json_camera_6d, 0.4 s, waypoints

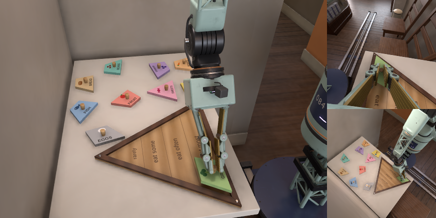R 141 151 786, 10 99 12, -98 11 -14, 14. Camera 698, 0 -76 -65
{"arm": {"position": [0.141, 0.151, 0.786], "rotation": [0.149, 0.102, -0.984, -0.984, 0.114, -0.137], "gripper": 0.014}}

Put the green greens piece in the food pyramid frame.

{"arm": {"position": [0.141, 0.159, 0.794], "rotation": [0.149, 0.102, -0.984, -0.984, 0.114, -0.138], "gripper": 0.000}}
